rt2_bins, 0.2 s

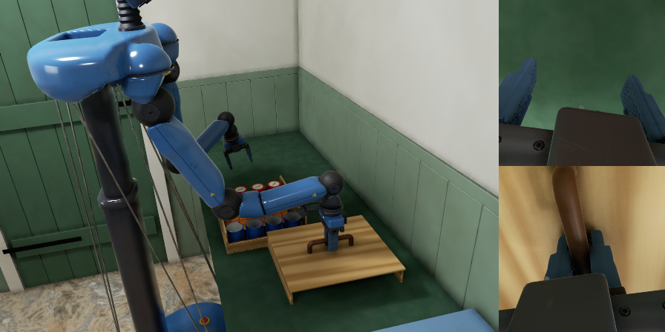R 562 -251 120, 0 -1 -100, 7 -100 1, 20. L 339 445 118, 21 3 -98, -97 -8 -21, 90. Base. Camera 231 -1323 955, 7 90 -44, 99 -12 -8

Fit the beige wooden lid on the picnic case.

0 128 128 143 128 128 128 255 127 128 142 128 128 128 12 128 128 128
